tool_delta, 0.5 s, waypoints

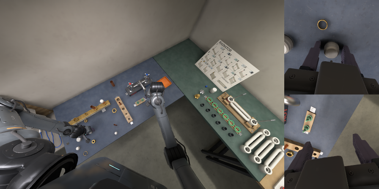R 82 714 237, 0 100 0, 93 0 -37, 94. L -459 930 7, 0 100 0, 84 0 54, 50. Base. Head 22 69. Camera 945, 0 93 36, 100 0 0

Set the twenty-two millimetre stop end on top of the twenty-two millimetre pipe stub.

R500500500 L500500500500499500460 B500500500 E501500
